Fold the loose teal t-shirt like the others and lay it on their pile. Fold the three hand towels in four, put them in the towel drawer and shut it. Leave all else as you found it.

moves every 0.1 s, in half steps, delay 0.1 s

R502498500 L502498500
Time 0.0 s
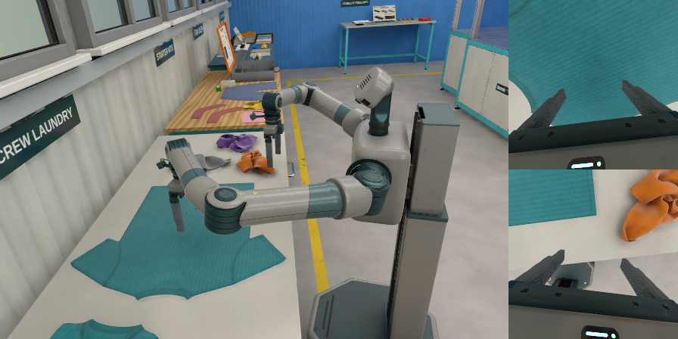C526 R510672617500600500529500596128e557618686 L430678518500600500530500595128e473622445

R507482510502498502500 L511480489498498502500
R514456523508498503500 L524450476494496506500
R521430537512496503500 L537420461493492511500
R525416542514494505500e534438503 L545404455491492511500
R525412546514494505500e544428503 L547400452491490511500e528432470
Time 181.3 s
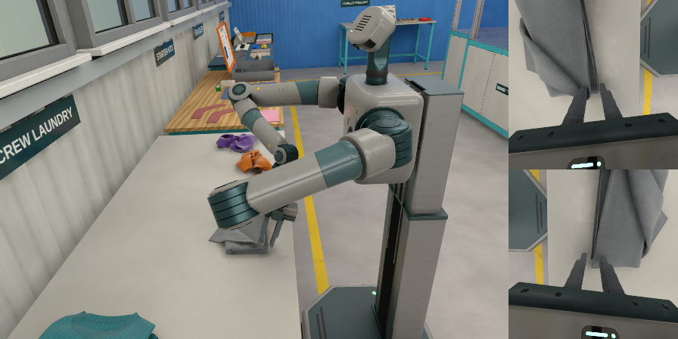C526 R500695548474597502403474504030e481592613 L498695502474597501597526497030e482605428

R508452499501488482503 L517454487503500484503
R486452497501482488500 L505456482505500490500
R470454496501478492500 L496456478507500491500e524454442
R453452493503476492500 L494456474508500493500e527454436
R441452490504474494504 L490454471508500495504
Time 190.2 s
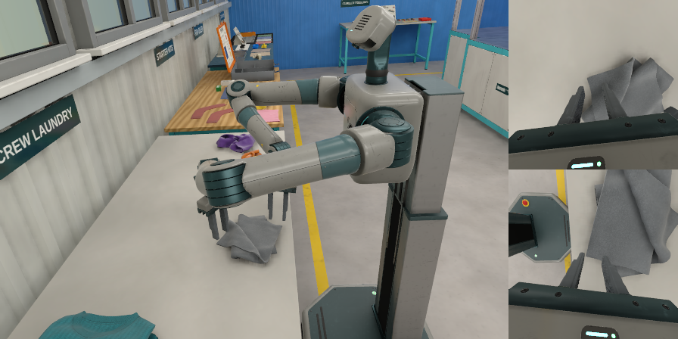C526 R508696535493600500402494518040e479595603 L456695514502600506558494581040e479598435

R504536496 L500542506
L502522504500494498500
hold
R502500500
hold
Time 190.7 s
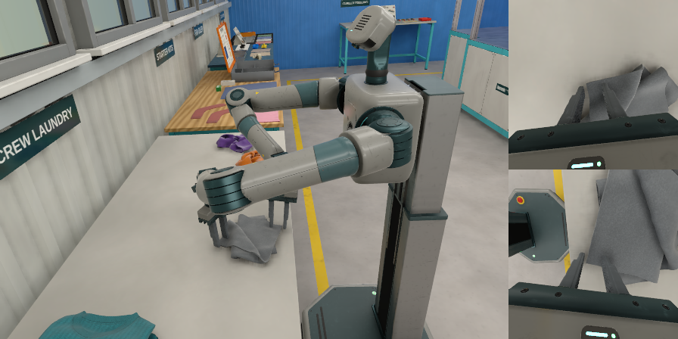C526 R508702534493600502402493519040e479599601 L456702515504600506553493585040e478602437

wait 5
R502500500
R502502500 L502502500
L502504500
R502502500 L502506500
R500502500500500500494 L502506502500500500494
R498502500 L504506504
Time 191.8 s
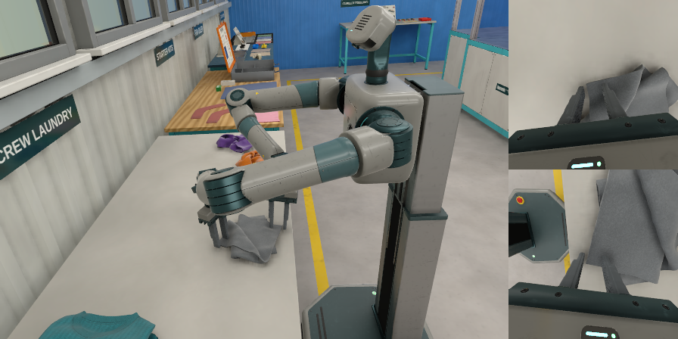C526 R508702534493600502402493519040e479599601 L456703515504600506553493585037e478602437

R498500500500500500494 L504504506500500500493
R496500502 L504502506
R496500502500500500492 L504500506500500502495
R494502502 L506500506
R496502502500500500495 L506502506500500500494
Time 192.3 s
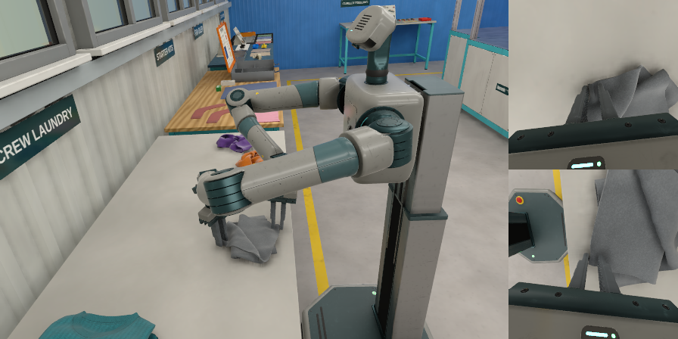C526 R507703534493600502402493519021e479599601 L456703516504600507553493585022e478603437

R496502502 L506502506
R496502502500500500494 L506502506500500500495
R494502502 L507502508
R494502502500500500496 L506504506498500500497
L506504506
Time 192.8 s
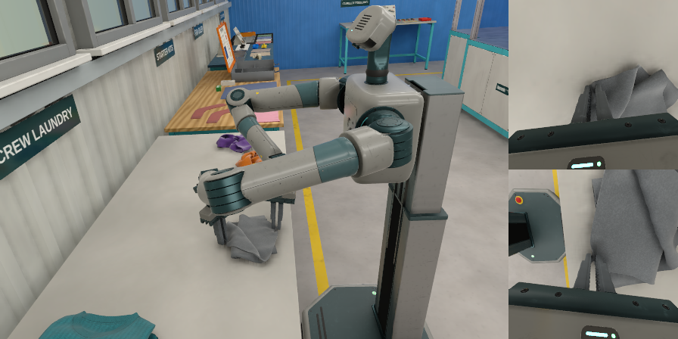C526 R506703534493600502402493519006e479599602 L457703517503600507553492585007e478603438

R496502502 L504504506
R494502502 L504504506500500500500
L504502506
hold
R498504500 L504504504
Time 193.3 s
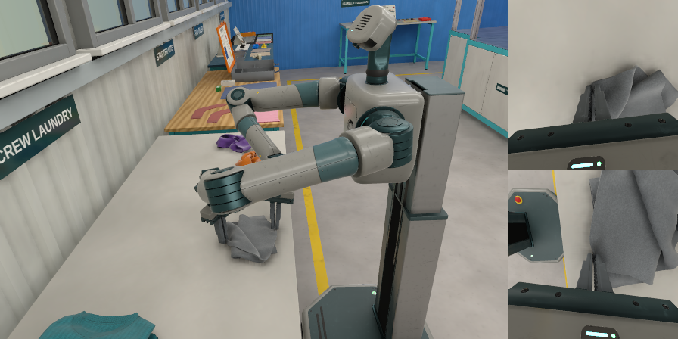C526 R505703535493600502402493519005e479599603 L457703518503600506553493585007e478603439

L504504502
hold
R502502500
hold
hold
R500504500
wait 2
R502484500498504500500 L500484500500500502500
R502466498498508500500 L496466500498498504500
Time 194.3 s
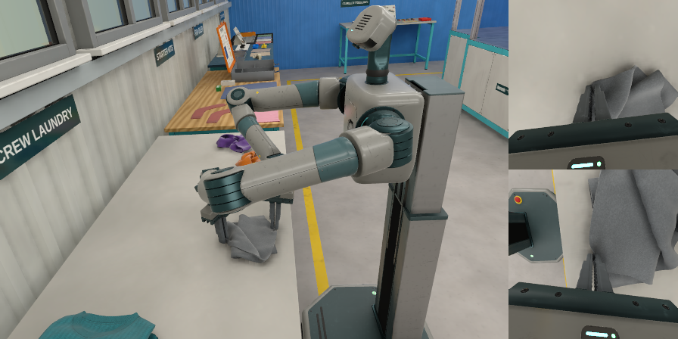C526 R505703535493600502402493519005e479598603 L457703518503600506553493585007e478603439

R502450498498510500500 L490448501498498506500
R502440498498510500495 L488438501496496506500
R502438498498512498500 L486436499496496506500
R502436498498514498500 L484436501496496506500
R502436498498516498500 L480436501498494506500
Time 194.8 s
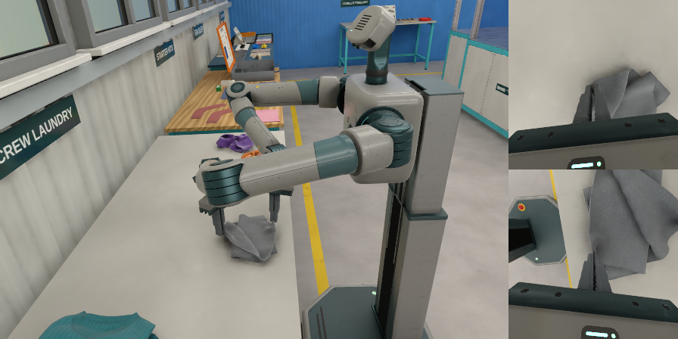C526 R505692534494600500404494527002e479591605 L455692518499600504551497586007e477596438

R500436500496520500500 L476434504498492506500e496458502
R500434500496528500500 L472432504500490506500
R500432500496532500500e507456516 L469430508500488506500
R500430500496536500500e507450516 L465430513502486506500
R500430500496538500500 L461430515502486506500
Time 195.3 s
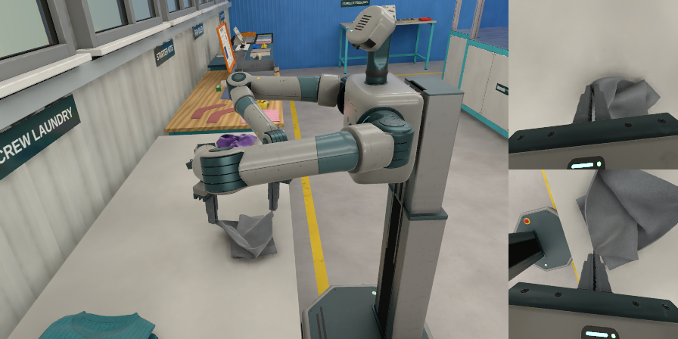C526 R504679534494600499410495544002e480582608 L449679519495600505545498589007e477588438

R500430502496540500500 L453428517502486506500
R500428500496542498500 L451428520502484506500
R498428502494542500500 L448426524502484506500e496464528
R500426500494542500500 L446426524503484508500e496464530
R500426500494542500500 L446426524503484508500e495466536
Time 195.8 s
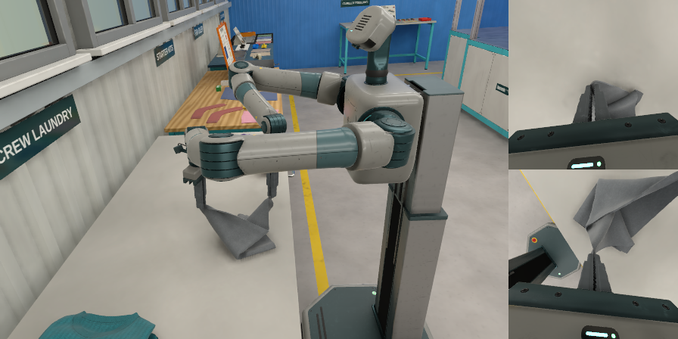C526 R504664534493600497427497568002e482572612 L438665523490599505535498593007e477580443

R502428500496542500500 L446426524503484508500e497468534
R502428500496542498500 L446426524503484508500e497466538
R502430500496542498500 L448428524503484508500
R502432500494542498500 L447430522505484508500
R502434502494540498500 L449432522505486508500
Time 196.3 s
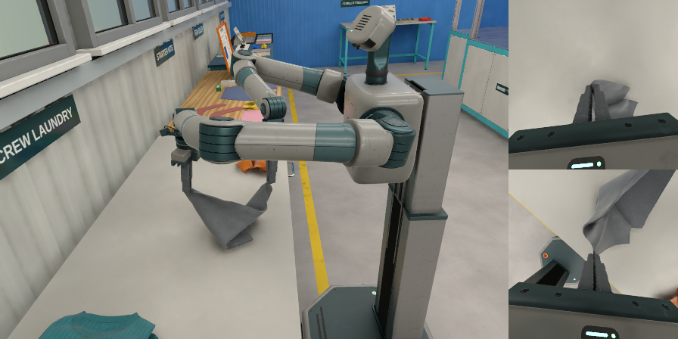C526 R504650534492600496450499586002e485562615 L427650528485599506525498597007e476573449

R504436500494538498500 L449434522505486508500
R504438500496538498500 L451438522505488508500
R504440500496536498500 L453442519504488506500
R502444500496534500500 L455442519504488506500
R502446500496532500500 L457444519502488506500
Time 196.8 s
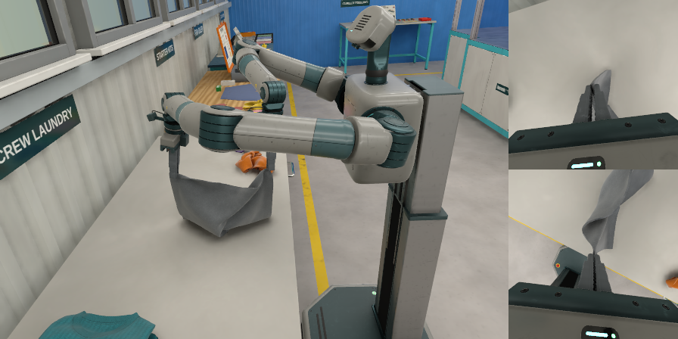C526 R504638534492600495474503596002e489554618 L417638532480598508516496599007e476569456

R502450500496532500500 L459448519502488506500
R502452500496532498500 L459452517502488506500e501482546
R502452498496530498500 L461452517502490506500
R502454498496528498500 L461454517503490508500
R504458500496526500500 L465456517502490506500
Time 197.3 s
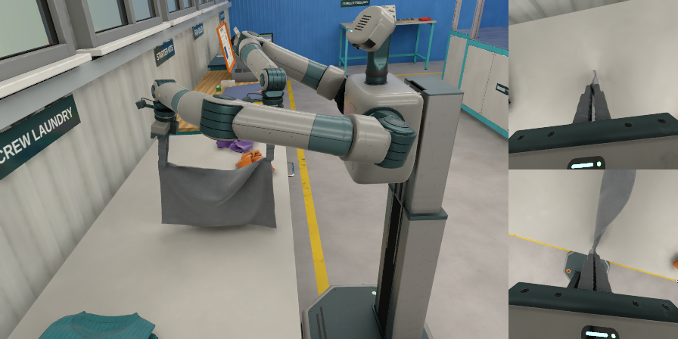C526 R504628534491599494495506600002e493547619 L408628536477597507509495599007e477565464

R504470500498518500500 L475470512
hold
R502494500500504500500
hold
R502498498
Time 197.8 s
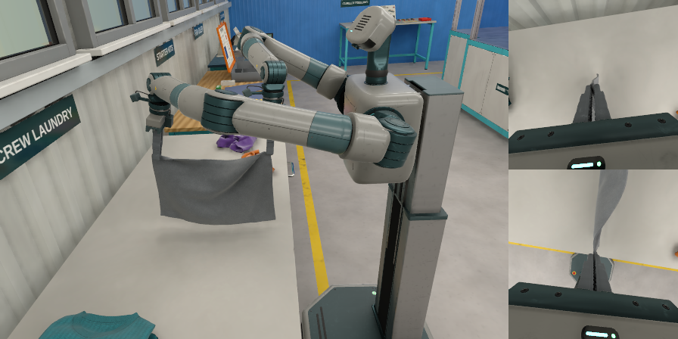C526 R504625534491599493503507600002e495544620 L405625538475597507506494600007e477564468

hold
hold
L504496498
hold
R504498498 L504496496
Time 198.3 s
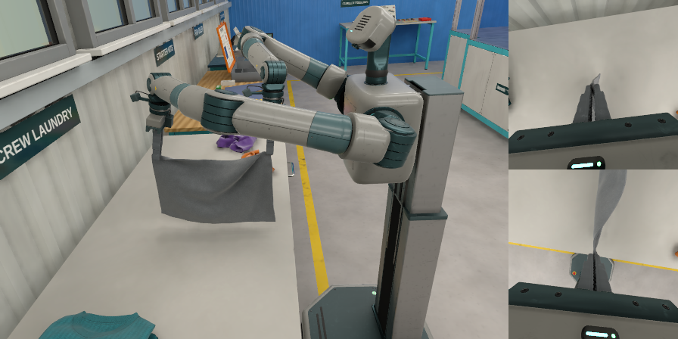C526 R504625534491599493503507600002e495544620 L405625538475597507506494600007e477564468

hold
hold
hold
hold
hold
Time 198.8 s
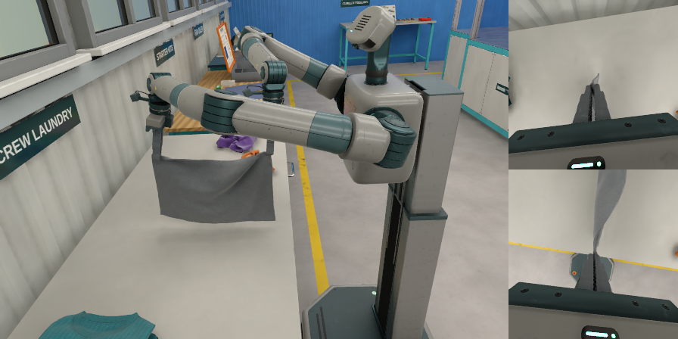C526 R504625534491599493503507600002e495544620 L405625538475597507506494600007e477564467

hold
hold
hold
hold
hold
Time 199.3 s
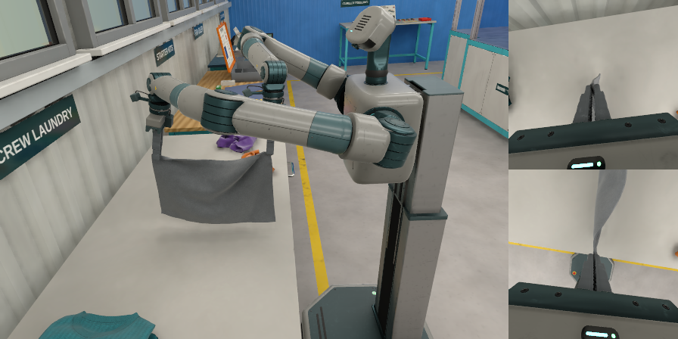C526 R504625534491599493503507600002e495544620 L405625538475597507506494600007e477564467

hold
hold
hold
hold
hold
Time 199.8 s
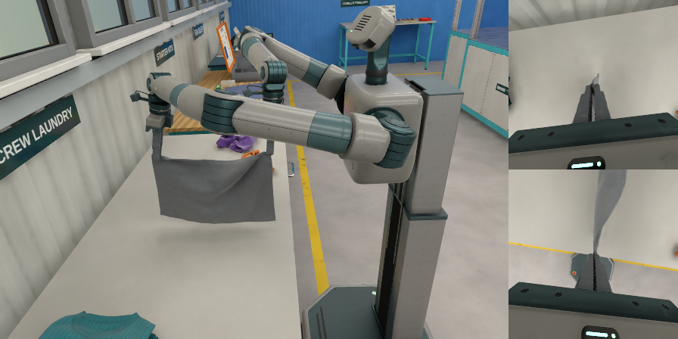C526 R504625534491599493503507600002e495544620 L405625538475597507506494600007e477564467

hold
hold
hold
hold
hold
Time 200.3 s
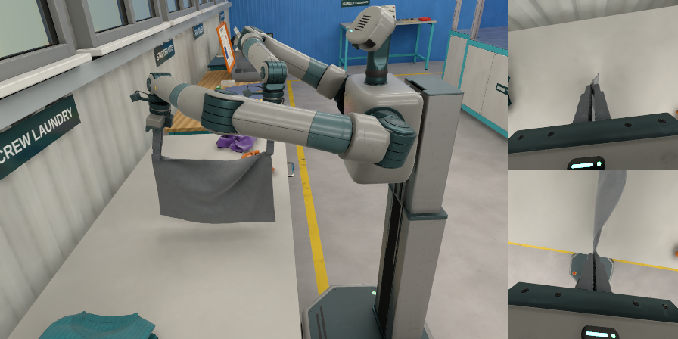C526 R504625534491599493503507600002e495544620 L405625538475597507506494600007e477564467

R502500498 L500498498
R504500496 L498500496
R504502494e500498496 L496502494502500502500
R505502492 L494502494
R505504492 L491502493
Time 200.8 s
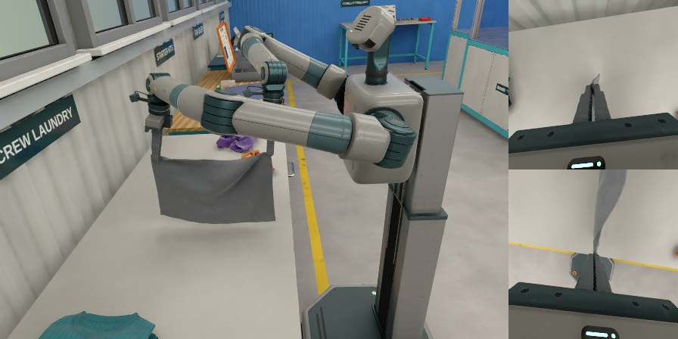C526 R504625533491599493503507600002e495543619 L404625537474596508506493600007e477564467

R507504489 L489502493500500502500
R507504491 L487504493
R507504491 L489504493500500504500
R505504492500502500500 L491504493
L494502494
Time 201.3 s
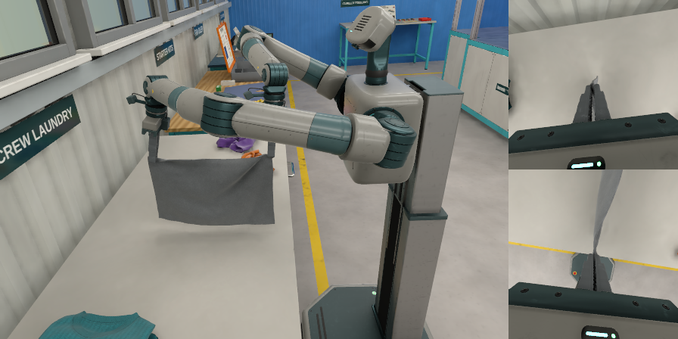C526 R505626532491599493503507600002e494543617 L401626536473596508506493600007e477566467

hold
hold
hold
hold
hold
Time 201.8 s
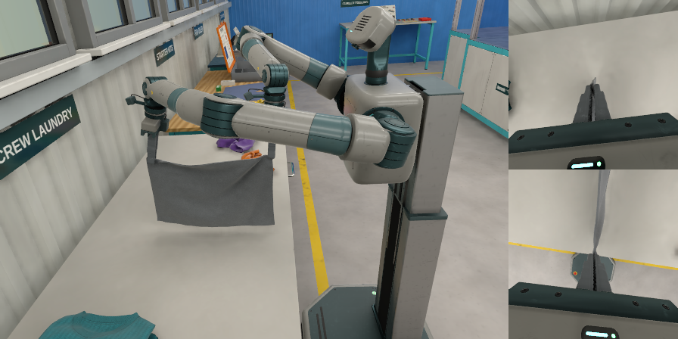C526 R505627531491599494504507600002e494543616 L400627535473596508506493600007e477566467

hold
hold
hold
hold
hold
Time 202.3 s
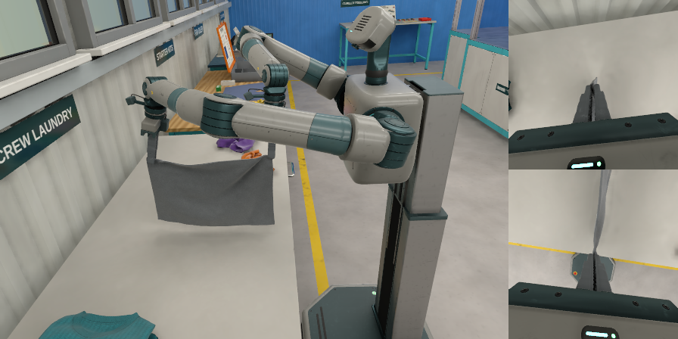C526 R505627531491599494504507600002e494543616 L400627535473596508506493600007e477566467

hold
hold
hold
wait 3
R503506488 L501504488
R504512478 L500512476
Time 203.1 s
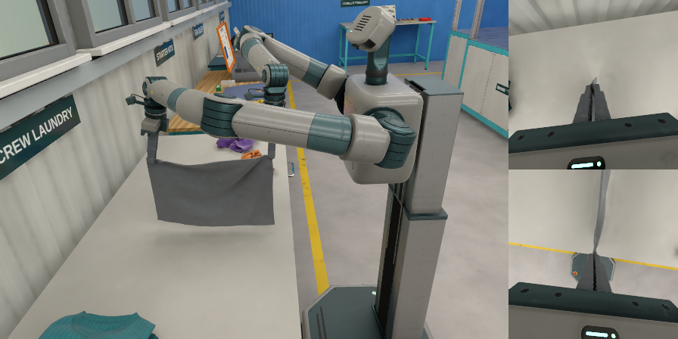C526 R505627531491599493504507600002e494543616 L400627535473596508506493600007e477566466

R505518466 L499520466
R505522462 L499524462
R505524460 L499526460e496512474
R505526460498498500500 L499526460
R505528458 L499530458
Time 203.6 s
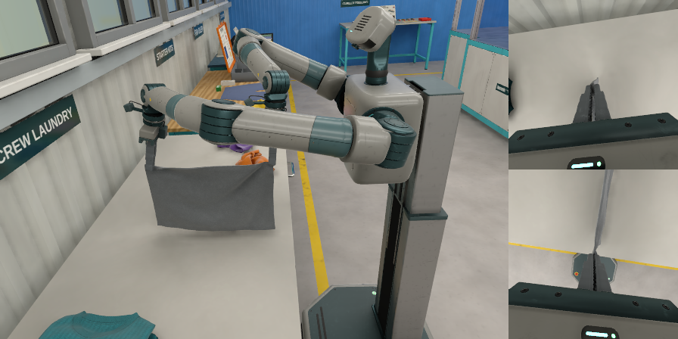C526 R505631524491599494504507600002e490545607 L399632528473596508506493600007e476568460

R505530456 L501532456
R503532454 L499536454
R502536452 L500538452
R502538450 L500540450498498500500
R502540450 L500544450
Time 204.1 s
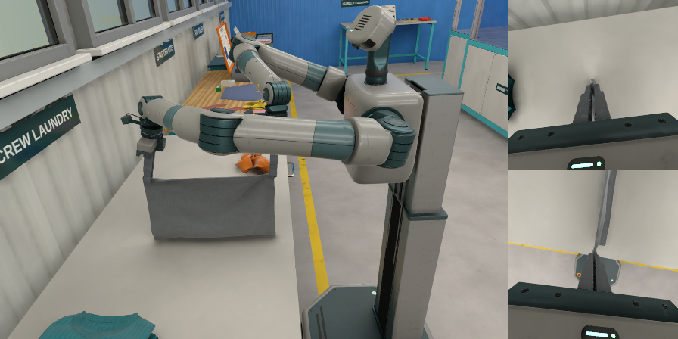C526 R505638515491599493503507600002e487549596 L399639519473596508506493600007e476572451

R502542450 L500546450
R502544450 L500548450498500500500
R500546450 L500548450
R500546452 L502548450498500500500e502524472
R501546454 L503548454498500500500
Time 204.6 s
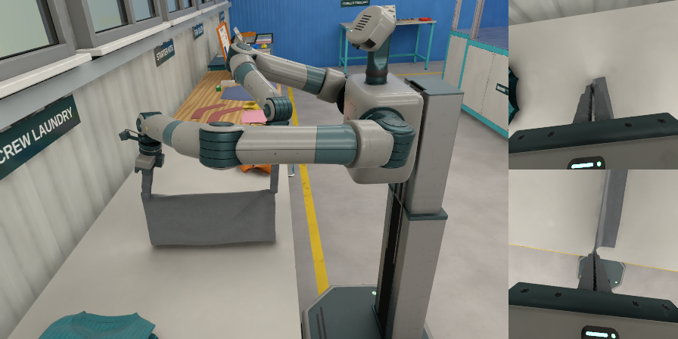C526 R505648504491599493503507600002e484556584 L398649508473596507505495600007e477577443

R503546456 L503546456
R503544458 L501544458498500500500
R501542460 L501544462
R501540464 L501542464498498500500
R502538468e496528466 L502540468
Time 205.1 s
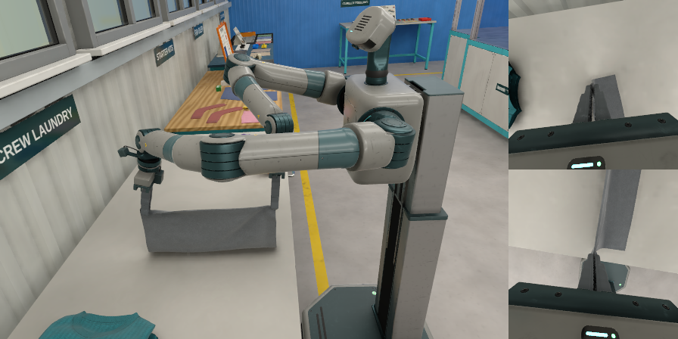C526 R505657495491599493503507600002e482563574 L398659500473596506505496600007e478582438

R502536472e498526468 L502536472
R502534474 L502534472498500500500
R502532474 L502534474
R502530476 L500530476
R501520484 L501522484
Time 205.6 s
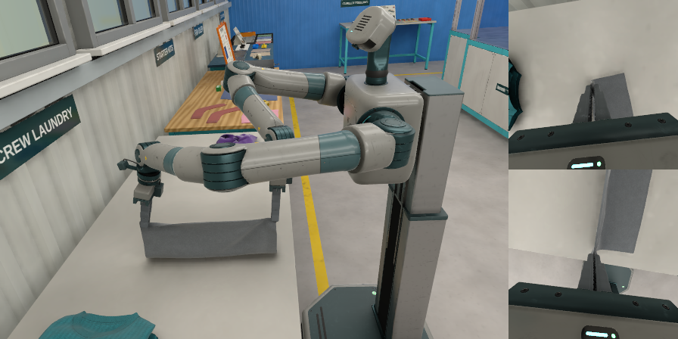C526 R505664489491599493503507600002e482567568 L398667494473596505505496600007e479586434

hold
R502502500
hold
hold
hold
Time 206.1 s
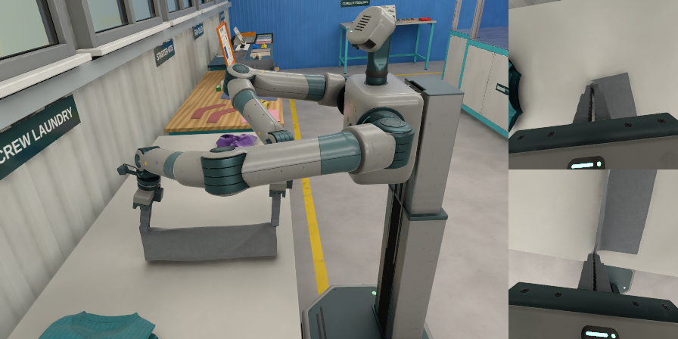C526 R504666488491599493503507600002e482569566 L398668493473596505505496600007e479587433

hold
R502498504500500498500 L502496504
hold
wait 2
L502498502
hold
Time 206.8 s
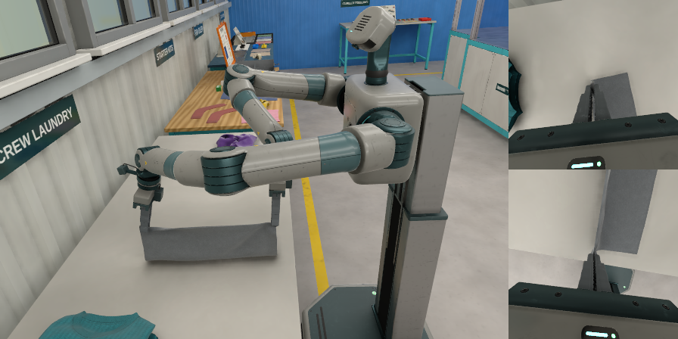C526 R504666489492599493503507600002e482569567 L398668493473596505505496600007e479587434

hold
R501502514498500500500 L501502510496498500500
R502506526494500500500 L501508520492498501500
R503510538492500501500 L502514528490496501500
R503512544490500501500 L503516534488496501500e486504553
R504516548490500501500 L503518534488496503500e484502557
R504520548490500501500 L503520534486496503500
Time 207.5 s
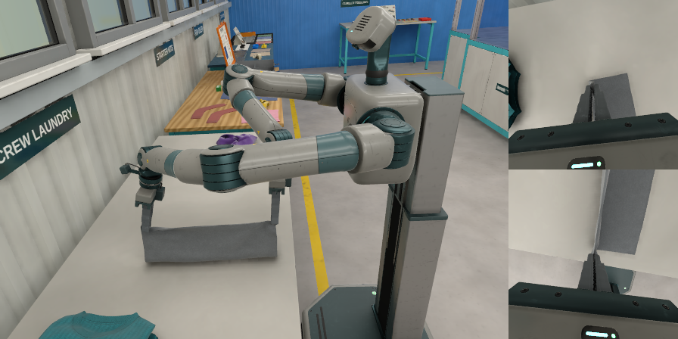C526 R504668494491599489503512599002e480571576 L398671497473596499503502600007e477587441

R502524552488500501500 L503524534484496501500
R502526554488500501500 L501526536484496501500
R502530558486498501500 L501530538484496501500
R502536560484498501500e499542590 L501532540484496501500
R502540558482498501500 L501536540484496501500
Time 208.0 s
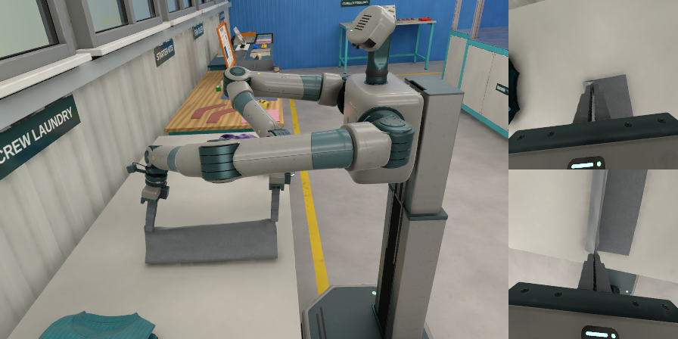C526 R504673505491598480502520598002e479577591 L398676504472595488500512599006e474590454

R502546560482498501500 L501540538484496501500
R502548556482498501500 L501542536486496503500
R502552554482500501500 L500542532486496503500
R503552546482500501500 L502542528486496503500
R503552538482498501500 L502540524488496501500
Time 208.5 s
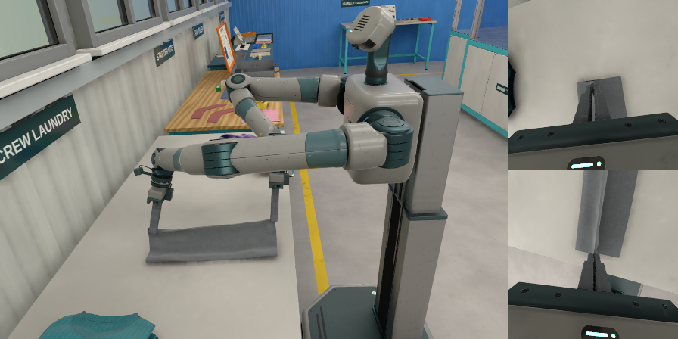C526 R504683516490594468501532595002e481590611 L397685511472593478497522597006e474596469

R502550532484498501500e524560580 L501540520488498501500
R502548526486498501500 L501540516490498501500
R501544520488500499500 L501538512492498503500
R503544516488500499500 L503536508494498502500
R501542514490500501500 L502534506494498502500
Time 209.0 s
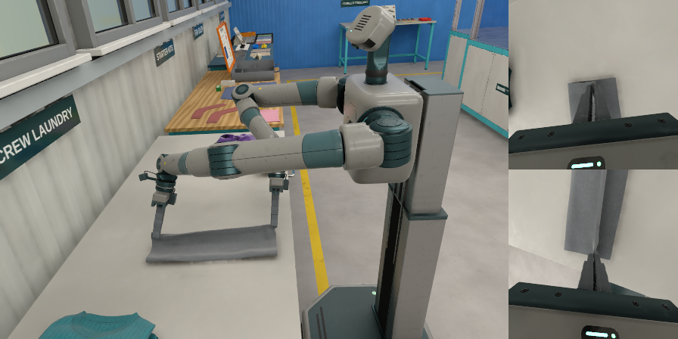C526 R504693522490590458500542591002e485602625 L397694515472592471495529596006e475604480

R503538512490498501500 L502530504494498500500
R503526508 L502520504
hold
hold
R502500498
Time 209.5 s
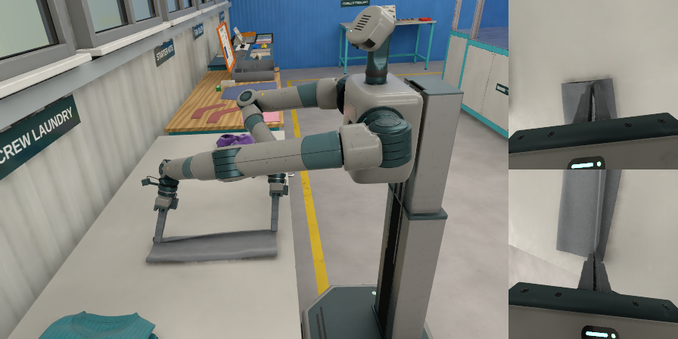C526 R504699524490588454499547588002e489609630 L397699516473591468494532595006e477608485

hold
hold
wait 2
R502498496 L502498496
hold
hold
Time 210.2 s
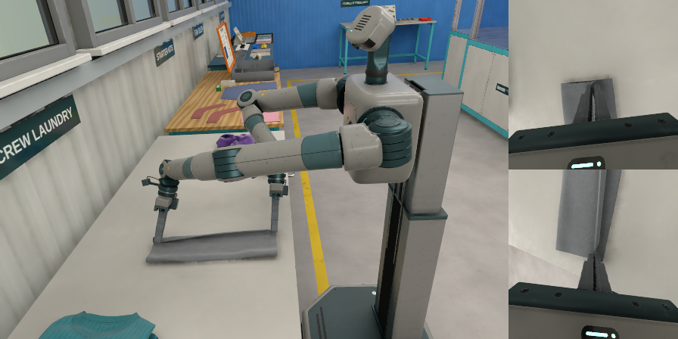C526 R504699524490588454499546589002e488609630 L397699516472590468494532595006e477608485

hold
hold
R505496510504500500526 L505496514504502500522
R505492520506502500531 L506494530508502499527
R504486532512502501500e494462502 L507490544512504499500e501498520
R503478538516502501500 L508482548514504497500e503490518
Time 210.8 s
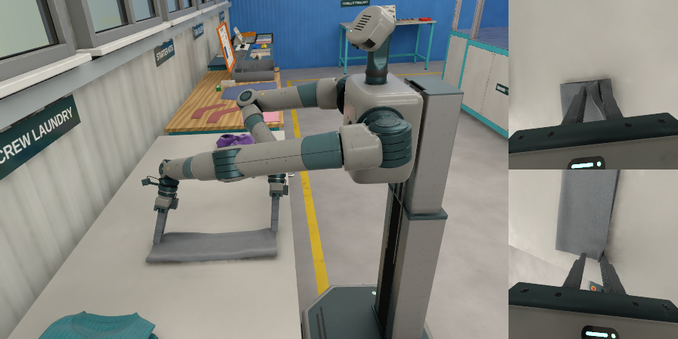C526 R504698525490589455500545589033e488607630 L397698519473591470495530595033e477608486

R503466538518502499500 L510468547516506497500
R501454534518502499506 L513454545518506497506
R498442532518502499500 L517440539518504495500
R496434532520502501500 L520430531518504495500
R497434534518500499500e497402492 L524428520516504495500
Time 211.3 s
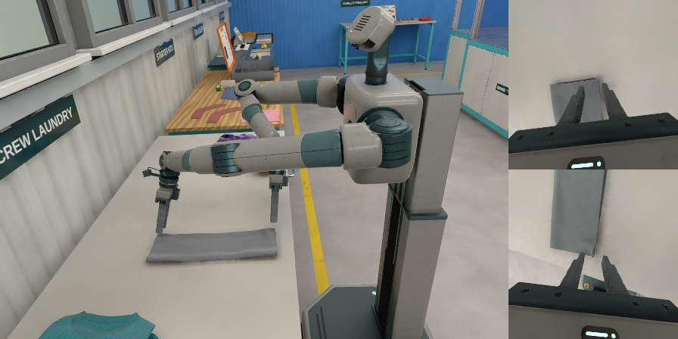C526 R504691533490594466501534594039e486592629 L399691528474595481499519598039e475601483

R497436540518500499500e504406500 L523430510514504495500
R495438544514500499500e513406517 L524434502512502495500
R494438551512502499503 L526434500510502495503
R492436555512502499500 L528434498508502495500
R492436559512502499500 L530434496508502495500
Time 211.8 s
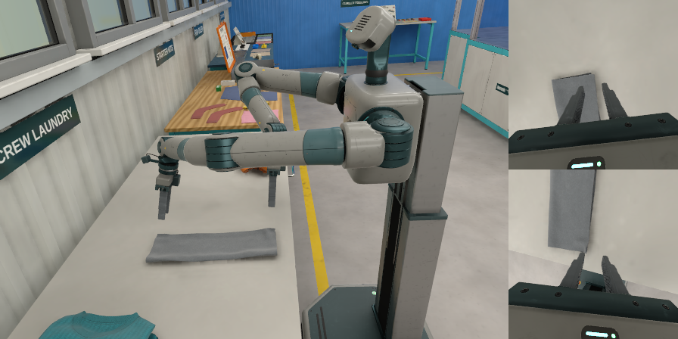C526 R503678542490597476502524597039e489574632 L403678530477597490501511599042e474592473

R490436561512500499500 L532436494508502495500e499458464
R489438563512500499500 L533436490508500495500e501460460
R489440567512500497500 L535436487508500493500e503460460
R487440569512502497500 L537438487508500493500
R487442569512502499500 L537442485508502493500
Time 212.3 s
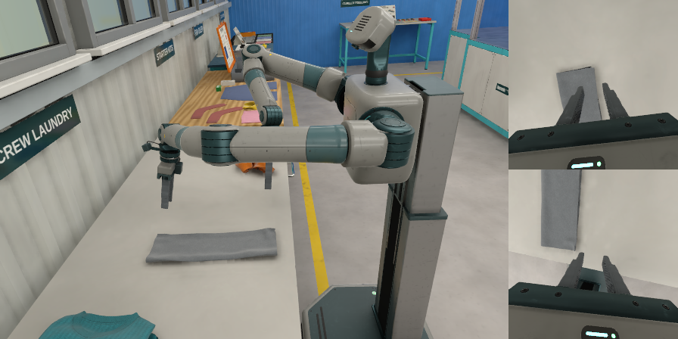C526 R500665555491598483503517599042e499559642 L409665529479598495502506600042e474583464

R485446569512502499500 L537444483508502495500
R485450569510500499500e558458550 L536448477508502495500
R485452569510500499500 L538450477508502495500
R485454569510500499500 L538456473508502495500
R485458567510500499500 L538460471508500495500
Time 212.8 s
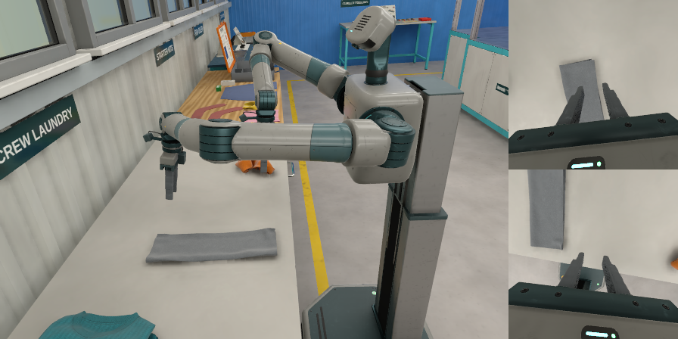C526 R497655569492599490503510599042e511551653 L416655525482598500504500600042e475577453

R485462567510500499500 L536462471506500496500
R485466565510502499503 L536464469506500496503
R485468563510502499500 L534468467506502496500
R486470561510502499500 L534472465
R486472559508500499500e537510537 L533474463506502496500
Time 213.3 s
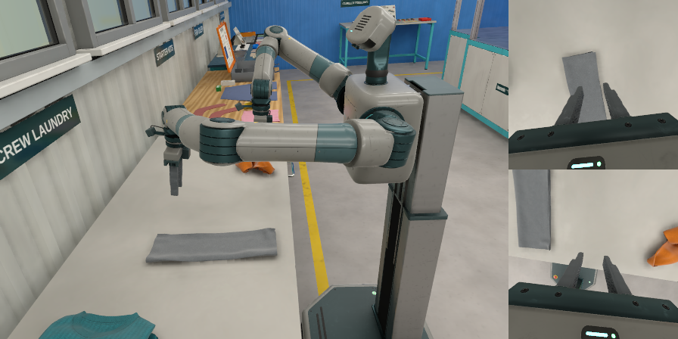C526 R493648583492600496504504600045e521549662 L423648519485599505504496600045e478574442

R486474557508500499500e533524540 L533476463
R491482541 L524482474
L515490485
R499496508
hold
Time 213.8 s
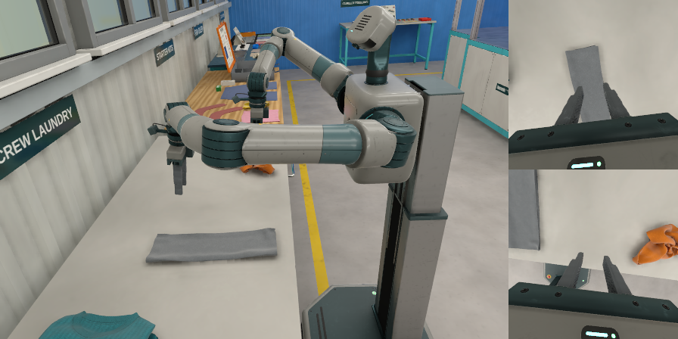C526 R491644592493600500504501600045e526552667 L428644514486599507505494600045e480572436

hold
hold
B500498500
B499493500
B498485500
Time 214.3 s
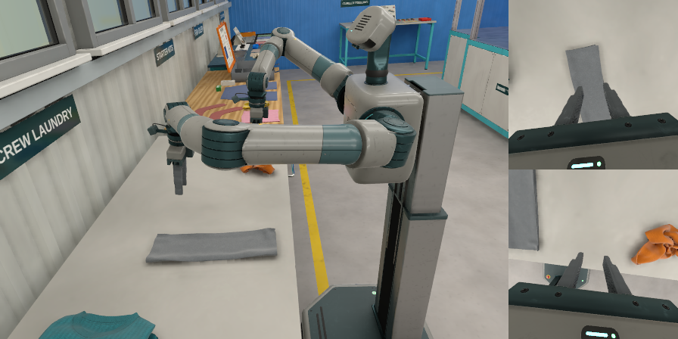C526 R491644592493600500504500600045e526552668 L428644515487599507505494600045e480572437

B497476500
L504498506500500500500 B496468499
B495461499
B494454499
L502498502 B494448499
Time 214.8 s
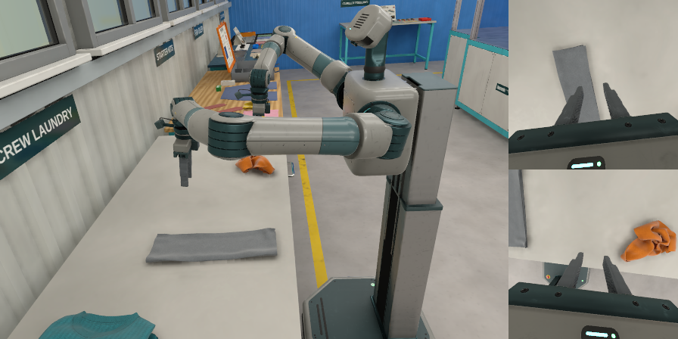C526 R494644611493600500504500600045e529552686 L431644533487599507505493600045e483572455

B493442499
B493438499
B492434499
B492431499
B491429499
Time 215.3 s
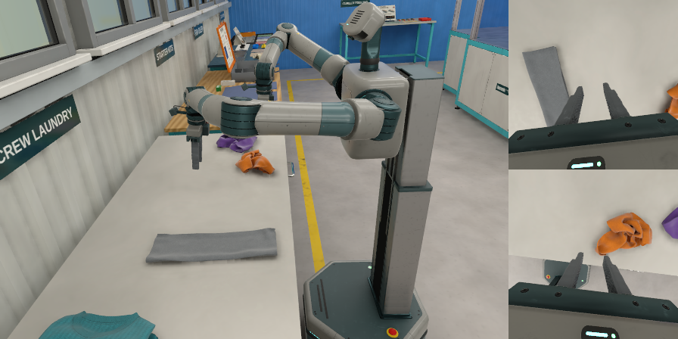C526 R500644644493600500505500600045e535552719 L436644567487599507506493600045e487572488

B491428499
B491428499
B491429499
B491431498
B492434498
